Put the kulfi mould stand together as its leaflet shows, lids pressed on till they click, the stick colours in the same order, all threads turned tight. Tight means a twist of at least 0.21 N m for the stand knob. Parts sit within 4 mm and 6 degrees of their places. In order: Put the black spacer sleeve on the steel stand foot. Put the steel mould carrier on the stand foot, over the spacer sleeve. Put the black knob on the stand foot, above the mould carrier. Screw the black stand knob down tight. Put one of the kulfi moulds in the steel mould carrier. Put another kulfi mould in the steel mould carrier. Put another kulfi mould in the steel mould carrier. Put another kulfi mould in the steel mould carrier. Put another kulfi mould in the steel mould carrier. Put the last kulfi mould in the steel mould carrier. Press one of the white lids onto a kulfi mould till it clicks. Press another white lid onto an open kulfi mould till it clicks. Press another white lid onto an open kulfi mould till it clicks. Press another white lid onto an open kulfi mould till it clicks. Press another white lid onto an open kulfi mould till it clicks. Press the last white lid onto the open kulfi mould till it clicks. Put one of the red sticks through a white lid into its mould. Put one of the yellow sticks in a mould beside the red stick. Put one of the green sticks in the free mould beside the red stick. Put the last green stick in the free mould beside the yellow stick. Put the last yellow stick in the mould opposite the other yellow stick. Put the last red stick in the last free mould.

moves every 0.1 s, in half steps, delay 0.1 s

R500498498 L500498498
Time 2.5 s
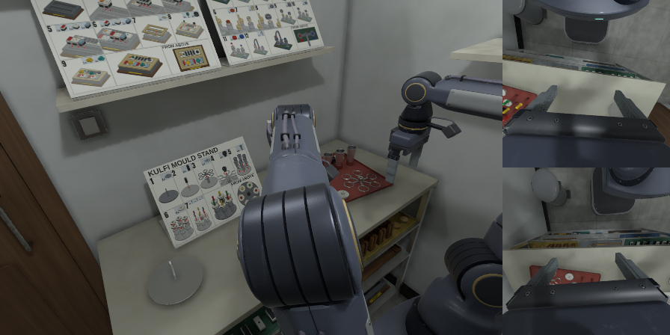C531 R597607407500600500419500441110e648551348 L516606370500600500419500441110e507544292

R500494498 L500494498
R501480496e500482500 L499480496e500482500
R501462496e502464500 L501462496e500464498
R499448496e500452500 L501448496e500452498
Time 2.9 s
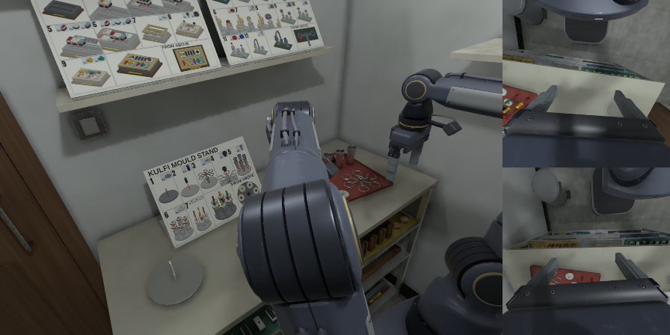C531 R597604407500600500419500441110e648550348 L516603370500600500419500441110e507543292

R500444498e500454500 L501446498e500454500
R500446498e500454500 L500448498e500454500
R501456498e500456500 L500456498e500456500
R501468496e500456500 L500466498e500456500
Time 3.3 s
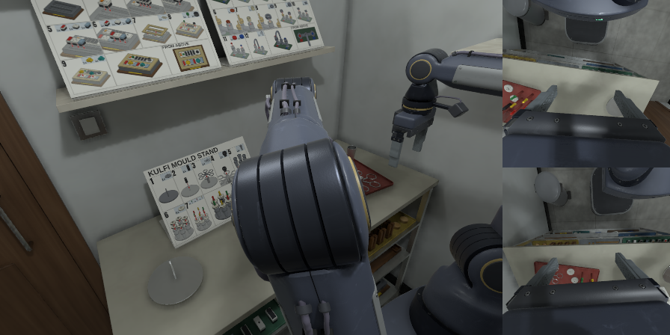C531 R596593407500600500419500441110e648541348 L516593370500600500419500441110e507534292

R501482496e500472500 Le500470500
hold
R500500498
hold
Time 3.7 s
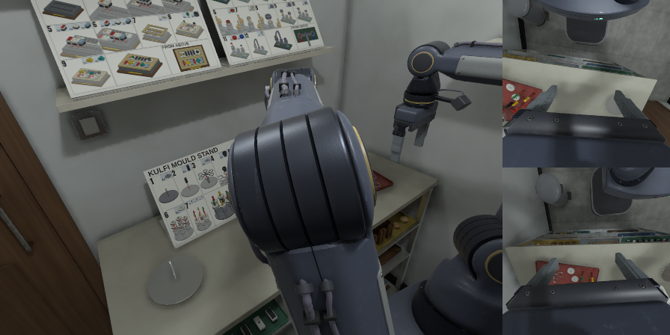C531 R597591407500600500419500441110e648535348 L516590370500600500419500441110e507528292

hold
hold
B500498505
B500496513
B500492523
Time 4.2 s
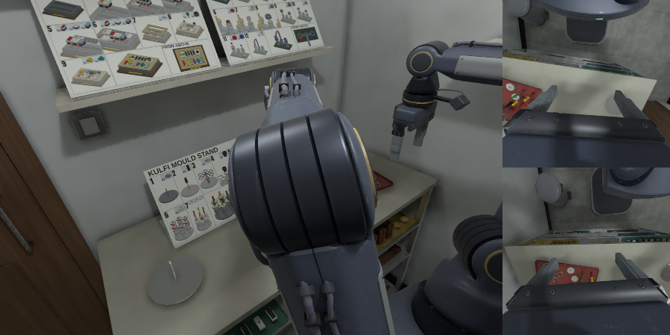C531 R596590407500600500420500440110e648535349 L516590370500600500420500440110e507528292

B500489533
L501498498 B500486542
B500483551
B501480559
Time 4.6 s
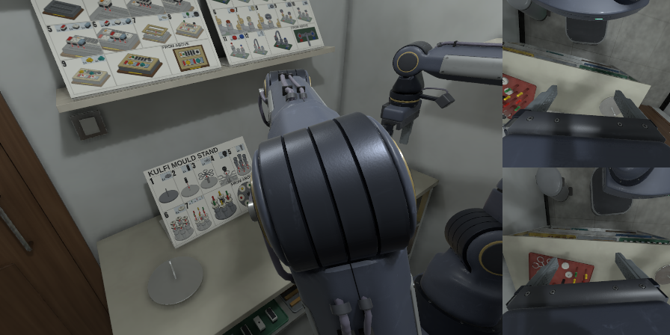C531 R589590412500600500426500433110e646535357 L513590366500600500426500433110e511528289

B501477567
B501476572
B501474578
B501473582
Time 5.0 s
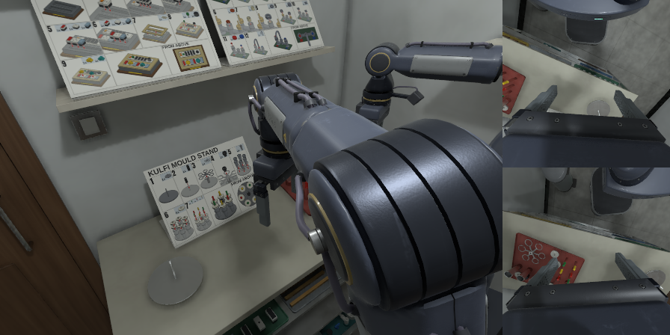C531 R574591418500600500440500420110e641535374 L508590358500600500440500420110e520528282

B501472584
B502472585
B502471587
B501471586
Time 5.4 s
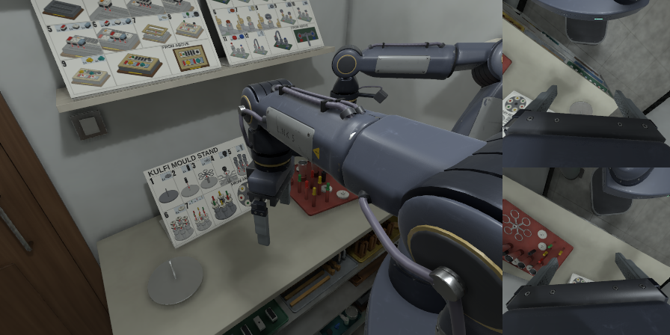C531 R553590421500600500461500408110e630535395 L504590348500600500461500408110e534528277

B501472583
B501473579
B501474576
B501477570
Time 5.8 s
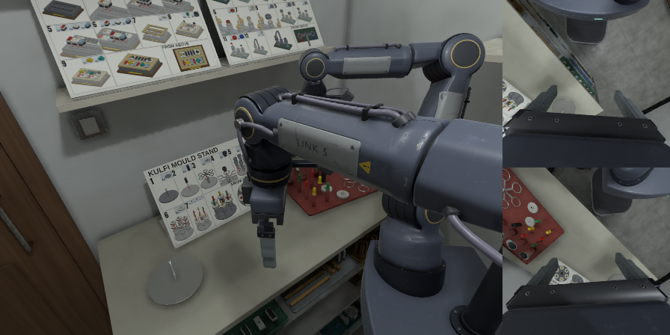C531 R533590420500600500484500401110e613535413 L503590337500600500484500401110e549528275

B501479564
B501481558
B500484548
B500486541
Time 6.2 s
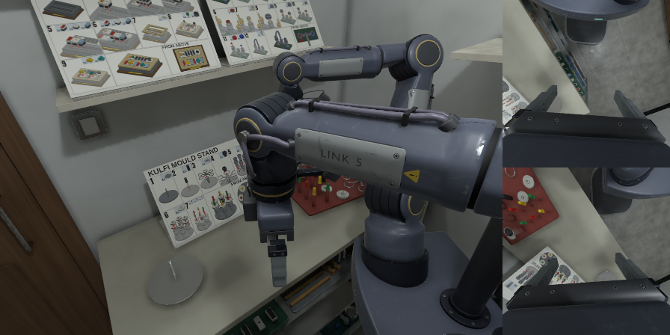C531 R519591416500600500502500400110e598535423 L503590329500600500502500400110e560528276

B500490530
B500493522
B500496512
hold
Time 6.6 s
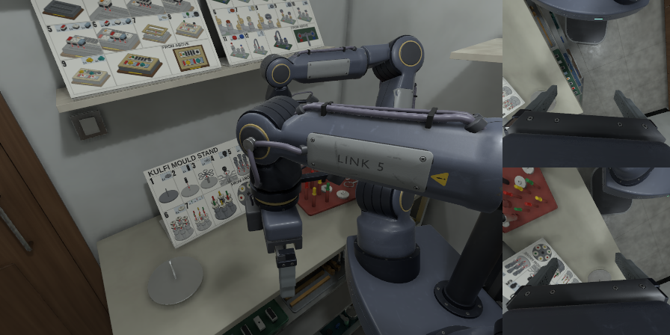C531 R513591413500600500510500401110e590535427 L504590325500600500510500401110e566528277

hold
hold
R497508513500502500460
R490520535500504500460
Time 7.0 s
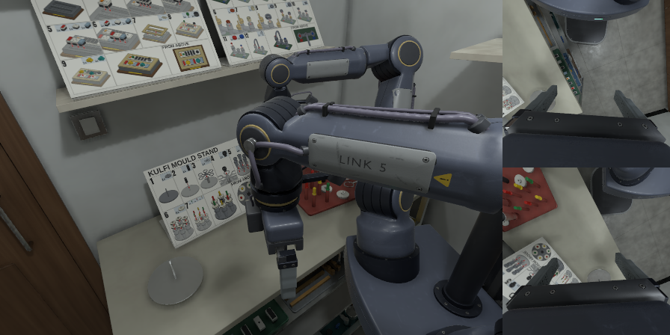C531 R512591413500600500510500401110e589535428 L504590325500600500510500401110e567528278

R479538567500506500460
R471554593500508500500
R473564609500510502460
R481568618502512501460
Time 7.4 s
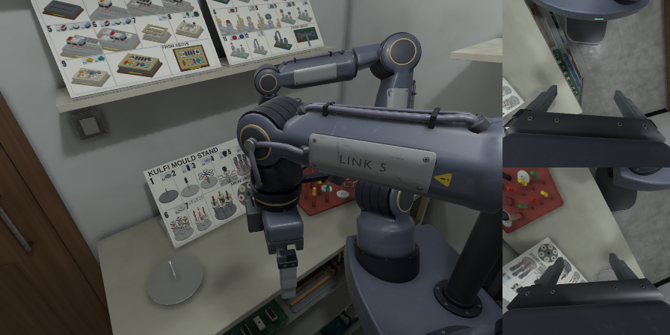C531 R507600428501600499505499400080e586533424 L504590325500600500510500401110e567528278

R497572622502514501463
R511570621502514501500
R529570619500514502500
R544566613502514501500
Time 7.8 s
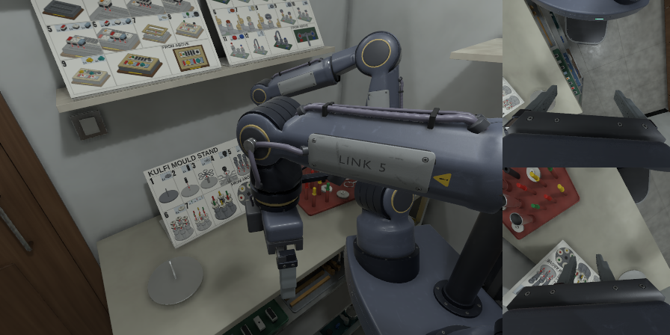C531 R507614452501600499496499400036e573529418 L504590325500600500510500401110e567528277

R563564608502510501500
R578560602
R592554591
R603550584502502500500
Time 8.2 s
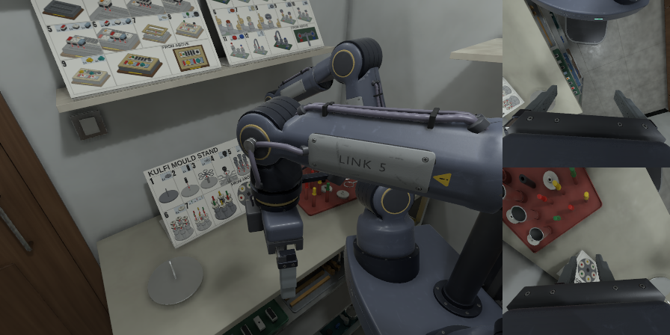C531 R520627474500600500490500400036e560531417 L504590325500600500510500401110e567528277

R609544576502506500500
R615540575500510500500
R614538573500510500500
R616540573502510500500
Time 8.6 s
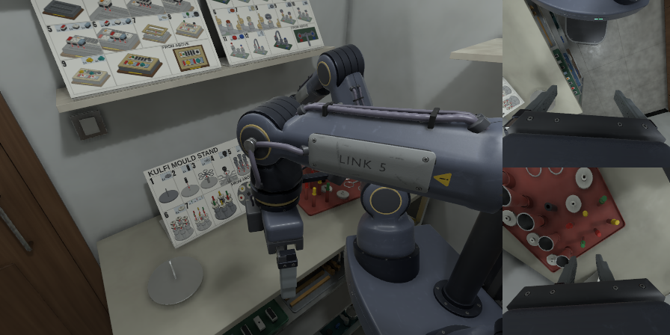C531 R542637490500600499486499401036e553536424 L504590325500600500510500401110e567528277

R614540571502510500500e481548566
R613544567502510500500e487558575
R592566556502508500500e492566578
R567584539502506501500e497566573
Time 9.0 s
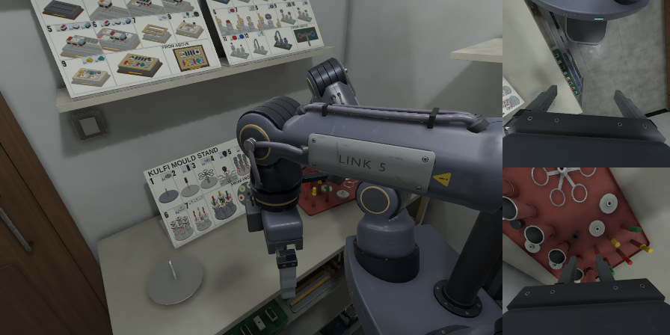C531 R565646505500600500479500402036e549546438 L504590325500600500510500401110e567528277

R533578519
R514556505
R501530498500500500500
hold
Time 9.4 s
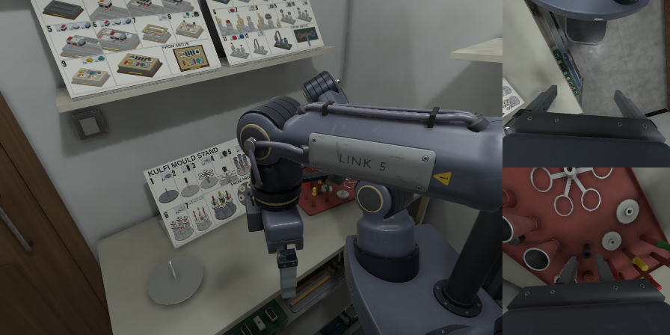C531 R571661509500600500477500403036e549556449 L504590325500600500510500401110e567528277

hold
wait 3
R501496496
hold
R501496498
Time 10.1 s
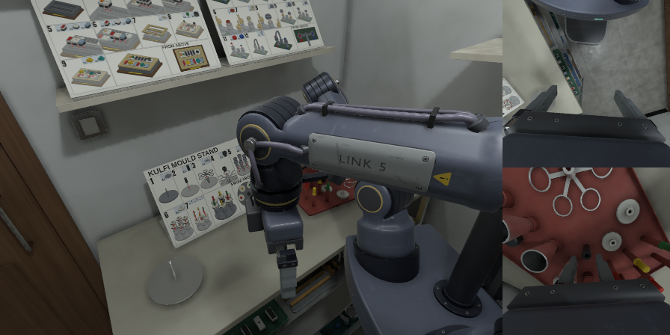C531 R571661509500600500477500403036e548557449 L504590325500600500510500401110e567528277

hold
hold
R500510500
R500524500
R500536498
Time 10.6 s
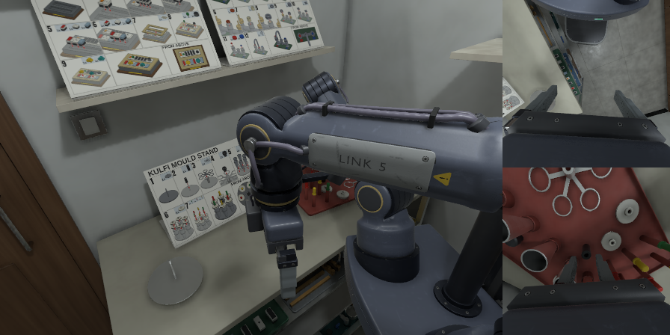C531 R571662509500600500477500403036e548557449 L504590325500600500510500401110e567528277

R500540498
R501534498502498500500
R502524500502496500500
R501514498500496500500
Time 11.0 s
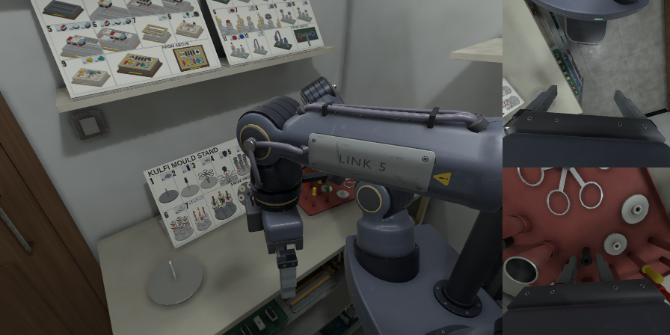C531 R570670509500600500478500403036e548561452 L504590325500600500510500401110e567528277

R502506500500498500464
R502500500500502500500
R501498498500506500500
R501498498
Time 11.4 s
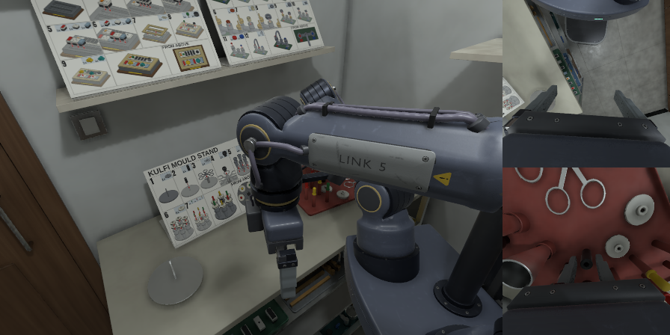C531 R570672509500600500479500402036e547563453 L504590325500600500510500401110e567528277

hold
hold
R501496498
R501480498
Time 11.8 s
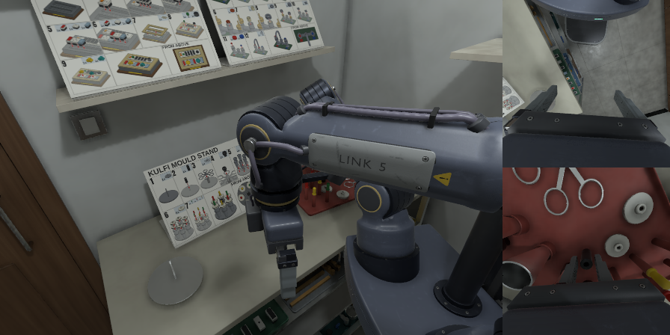C531 R570672509500600500477500403025e547563453 L504590325500600500510500401110e567528277

R499458496
R492422492
R481396480e501438444
R456390463500502500500e499426426
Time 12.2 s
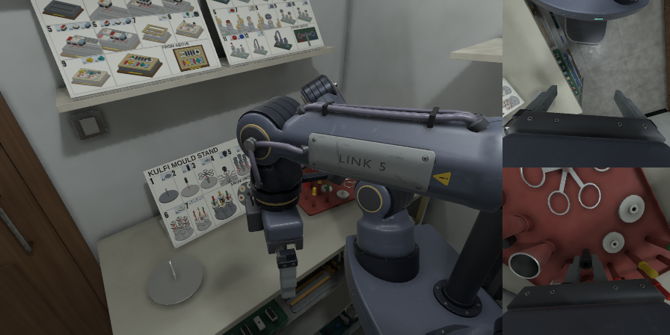C531 R569664508500600500477500403021e548558450 L504590325500600500510500401110e567528277

R432408442e501428418
R410438427500504500500e503434417
R402468417e504448425
R396490412498504500500e503462436
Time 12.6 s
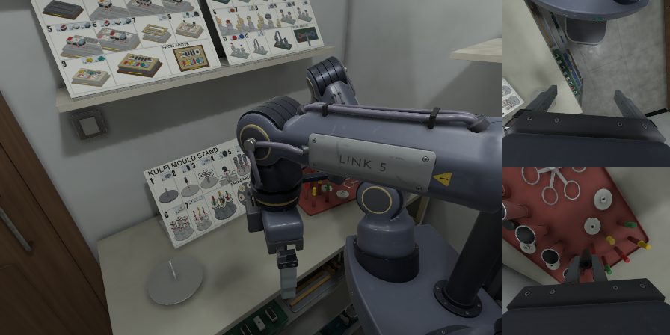C531 R557645498500600501475501403021e548543433 L504590325500600500510500401110e567528277

R396498412e499472445
R392500413500504500500
R392498411500504500500
R394500412
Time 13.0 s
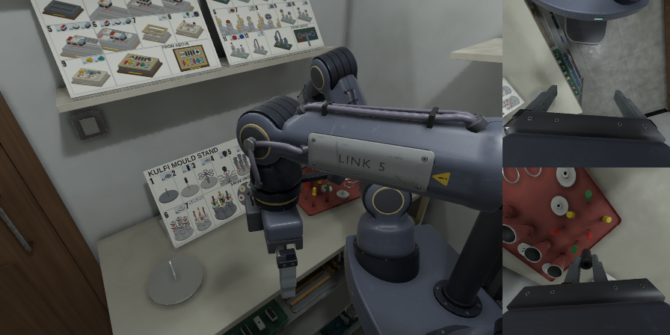C531 R535644481501600500473501404021e548536421 L504590325500600500510500401110e567528278

R394500410499504502500
R396500412
R396498412500504502500e460504452
R394498412500504500500
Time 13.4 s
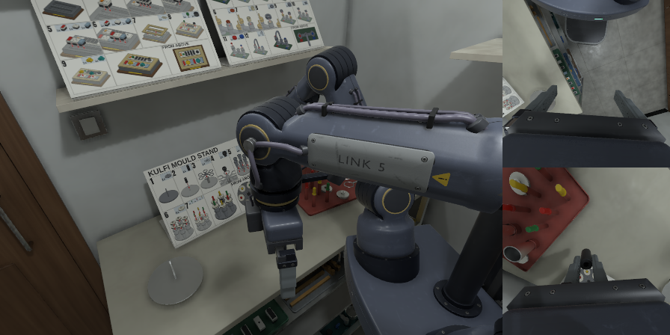C531 R513645463500600500470500405021e544535413 L504590325500600500510500401110e567528278

R392498411500504500500
R397500414
R394500410499504502500
R395500414
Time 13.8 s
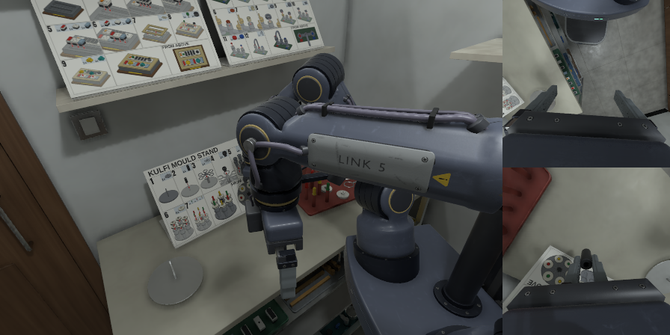C531 R491645445501600501468501405021e534537402 L504590325500600500510500401110e567528278

R392500411500504500500e445534443
R394500412500504500500e445540441
R397500414e448542447
R397498414499502502500e450546455
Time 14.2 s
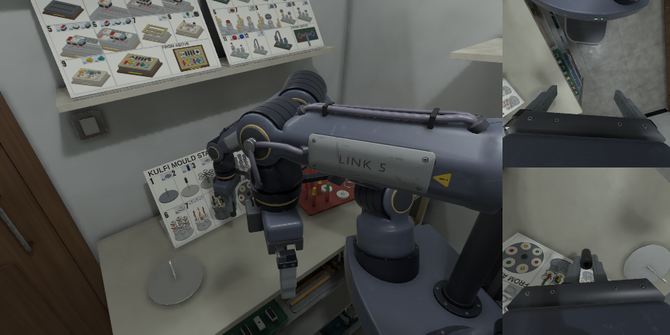C531 R469645428501600501465501406021e523544391 L504590325500600500510500401110e567528277

R397500416499504502500
R395500414
R395500414500504500500
R397500416
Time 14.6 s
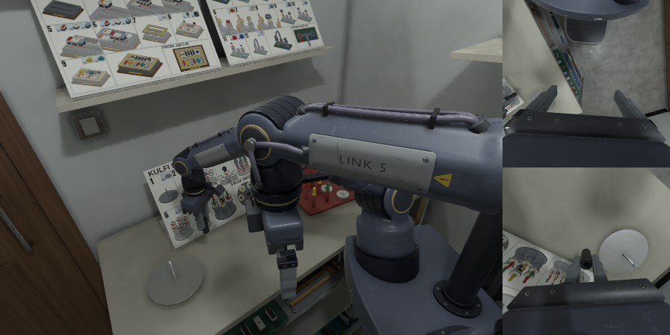C531 R447645410501600500463500407021e513554382 L504590325500600500510500401110e567528277

R407500424500504502500
R430500441
R453498460
R479498482
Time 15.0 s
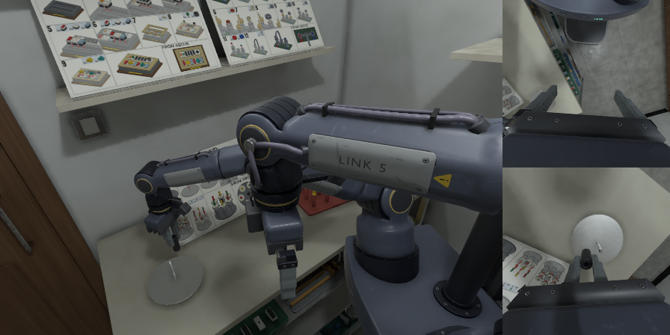C531 R428646394501600501461501408021e503570378 L504590325500600500510500401110e567528277

hold
hold
hold
hold
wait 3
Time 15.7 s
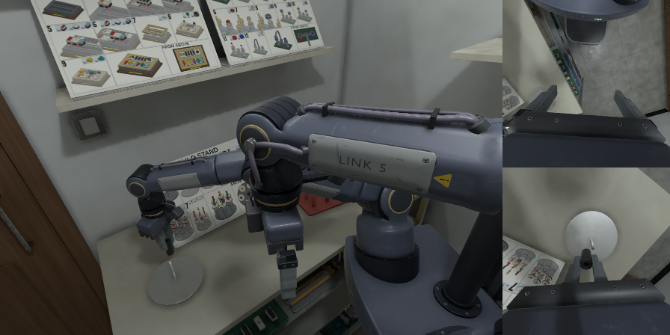C531 R425646392500600500461500408021e501573379 L504590325500600500510500401110e567528277

R499502486
R496508474498500499500
R498516476
R502522489
R501528498
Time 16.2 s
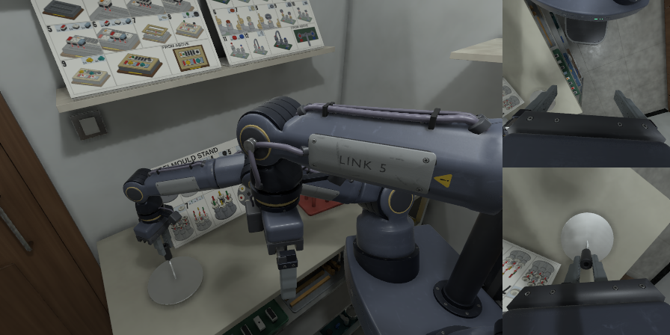C531 R424648389501600500461500408021e500575378 L504590325500600500510500401110e567528277

R502540500
R502556501
R502564501e489534490
R502566501
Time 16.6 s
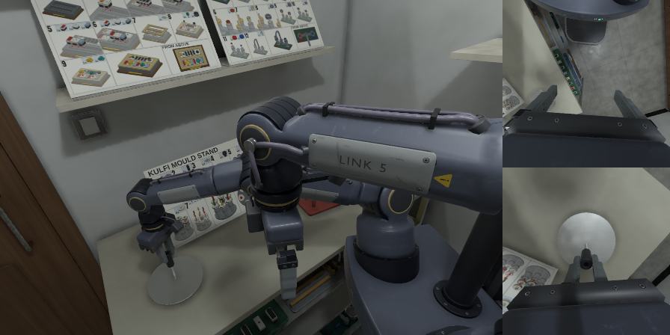C531 R424656388501600499461500408021e499578378 L504590325500600500510500401110e567528277

R502562500
R502546500
R502530501
R502512501
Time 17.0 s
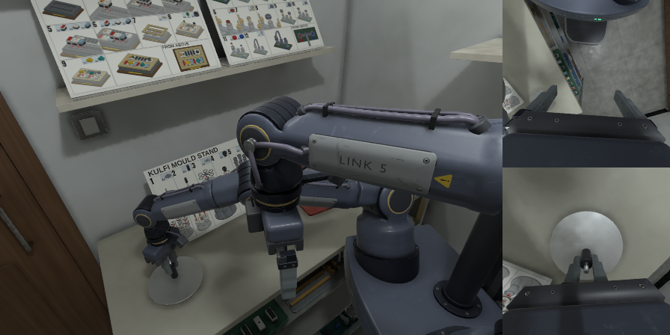C531 R424669388501600499461500408021e497585376 L504590325500600500510500401110e567528277

hold
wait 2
R502498501500500500513
hold
hold
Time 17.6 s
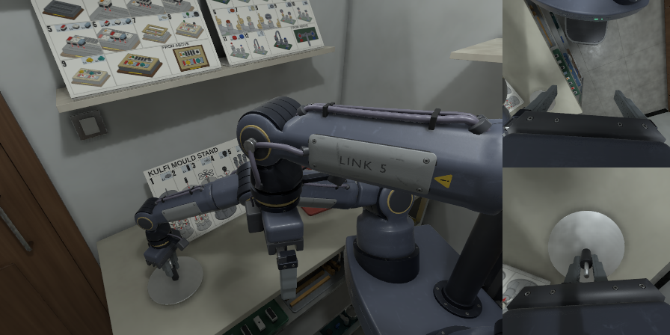C531 R424670388501600499461500408021e497585376 L504590325500600500510500401110e567528277

hold
R502498500
R501494498
R501478498
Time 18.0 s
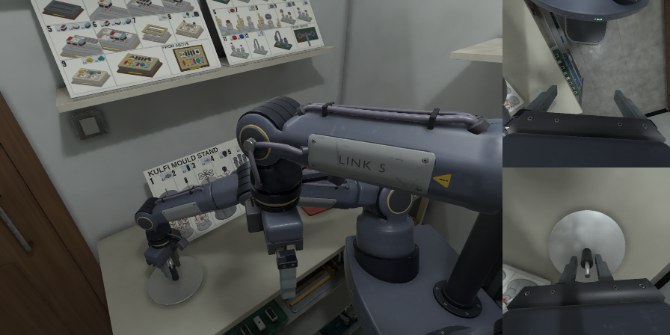C531 R424670388501600499461500408034e497585376 L504590325500600500510500401110e567528277

R504454501
R516418508
R536398520500500500503
R570412543
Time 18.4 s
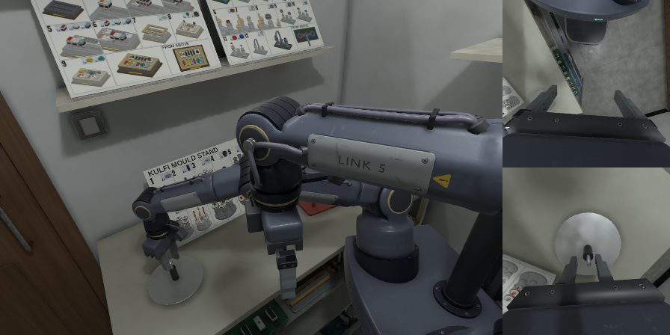C531 R426659389501600499461500408034e499580376 L504590325500600500510500401110e567528277

R601450560
R623480573e562404508
R625496575
R626502577
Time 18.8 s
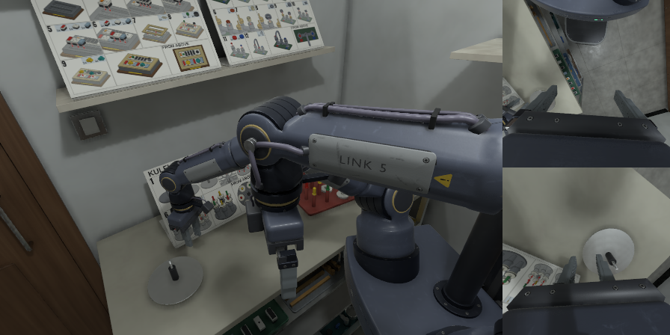C531 R446650402500600499461499408037e510558378 L504590325500600500510500401110e567528277

R623502575
R626500577502500500500
R625502575
R626502577e554458545
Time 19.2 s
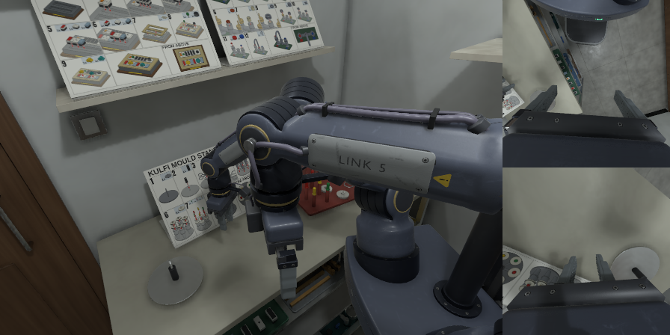C531 R471650417500600499461499408037e523545385 L504590325500600500510500401110e567528277

R621502574e552464545
R623500575e555468550
R625500575e558472554
R626502577
